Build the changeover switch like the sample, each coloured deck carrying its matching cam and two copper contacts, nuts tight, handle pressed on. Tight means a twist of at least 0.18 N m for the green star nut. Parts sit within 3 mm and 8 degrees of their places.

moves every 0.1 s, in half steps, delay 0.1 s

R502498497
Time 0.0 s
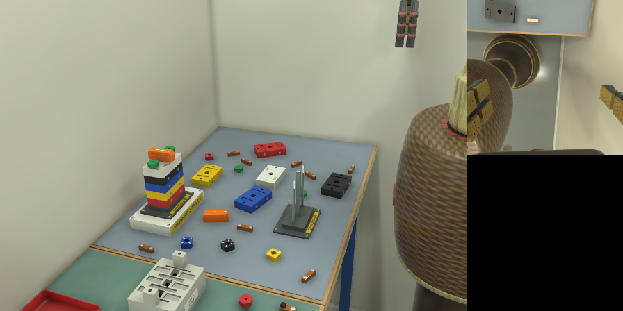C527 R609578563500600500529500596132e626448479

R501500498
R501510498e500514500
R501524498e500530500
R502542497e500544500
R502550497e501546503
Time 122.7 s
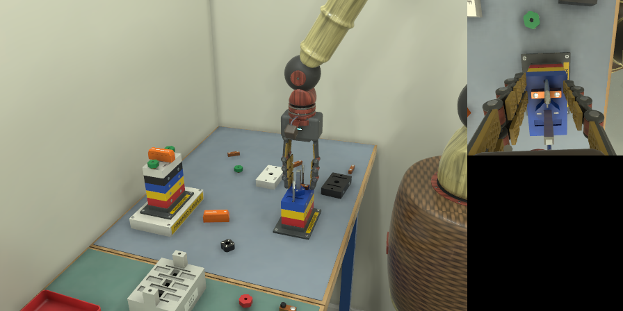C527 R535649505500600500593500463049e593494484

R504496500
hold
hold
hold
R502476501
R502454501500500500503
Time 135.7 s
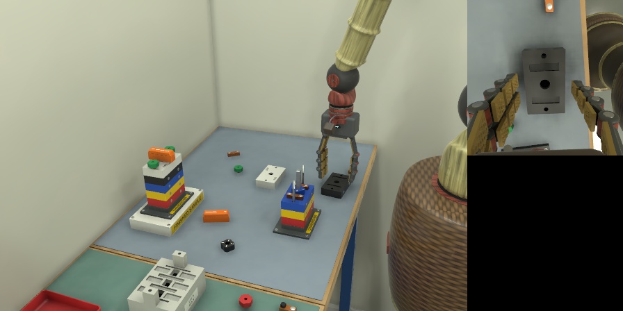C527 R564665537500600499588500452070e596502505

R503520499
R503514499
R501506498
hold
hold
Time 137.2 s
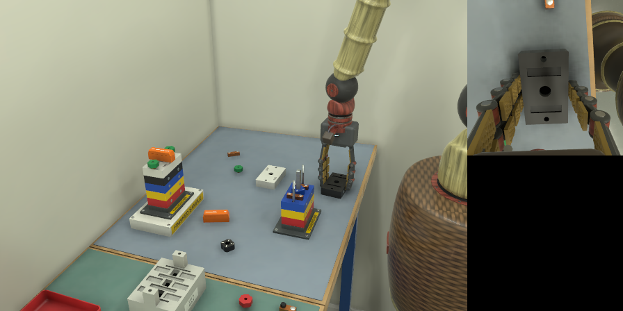C527 R564667537500600500587500451057e596501504

R489390484500496500500
R477378469500494500500
R465376454498492499500
R451386440498492499500
R440398428498492499500
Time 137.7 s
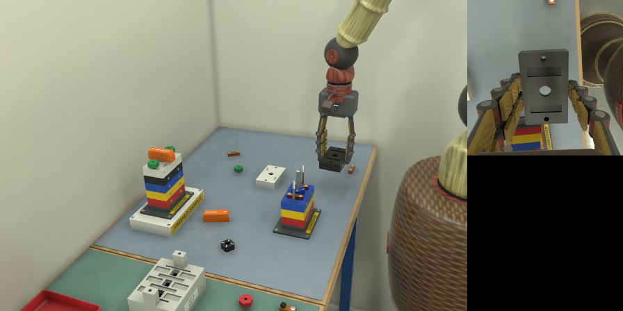C527 R559640530500600500590500456057e611489485

R431416415497494501500
R424430408497494501500
R421454401497494501500
R420476403497494501500
R434504417496496502500
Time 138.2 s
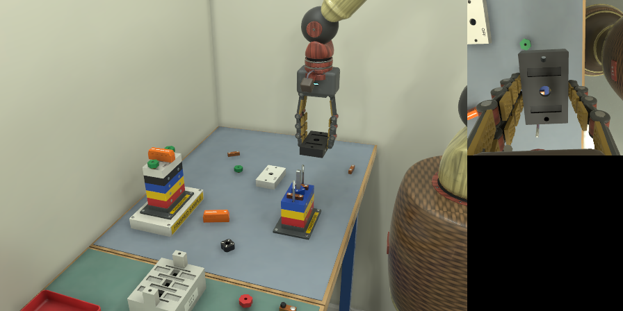C527 R543624511501600501592500460057e614485477

R451524440
R476532468496498502500
R491530487
R501518498
hold
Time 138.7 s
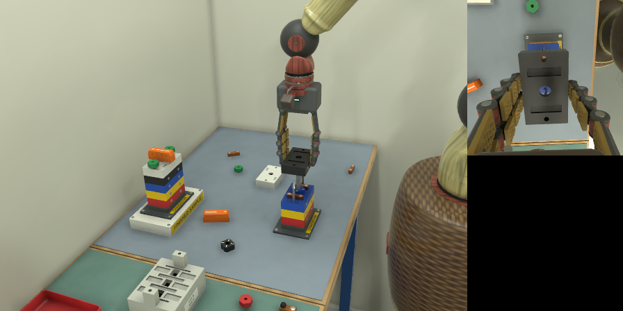C527 R532629497500600499593499462057e605488477

hold
hold
hold
hold
hold
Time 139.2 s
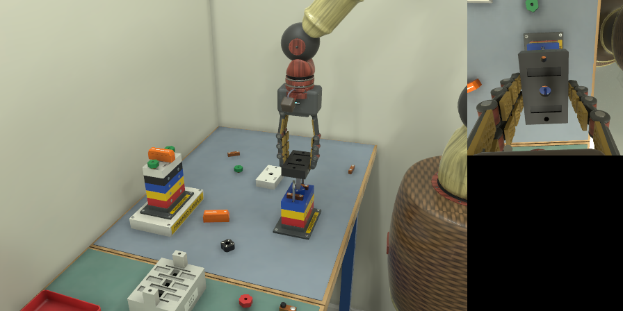C527 R532630497500600499593500462057e605488477

R503496502
R505496503
hold
hold
hold
R501500503
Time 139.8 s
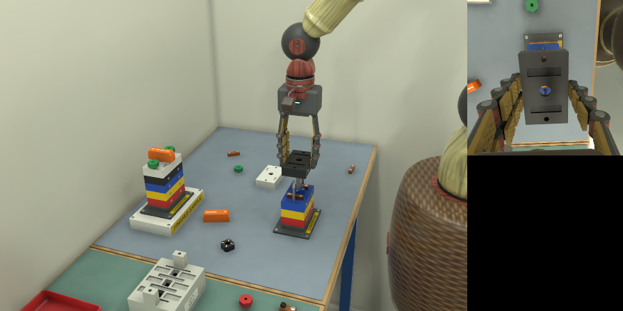C527 R533630497500600499593500462057e605488477

R501504503
R502508501
R502508501
R503508502
R503508502
